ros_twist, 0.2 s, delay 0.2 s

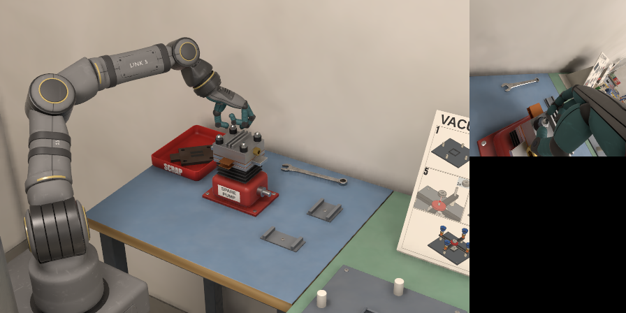R 574 -30 979, 0 0 -100, 44 -90 0, 13, tips 14 21 91, 14 57 92, 5 37 61. Camera -676 -940 1847, 69 50 -52, 57 -82 -4

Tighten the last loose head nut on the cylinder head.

twist: {linear: {x: 0.000, y: 0.000, z: 0.000}, angular: {x: 0.00, y: 0.00, z: 0.00}}
gripper: {position: 0.013}
thumb: {thumb_x: 0.000, thumb_y: 0.000, thumb_z: 0.000}
index: {index_x: 0.000, index_y: 0.000, index_z: 0.000}
middle: {middle_x: 0.000, middle_y: 0.000, middle_z: 0.000}
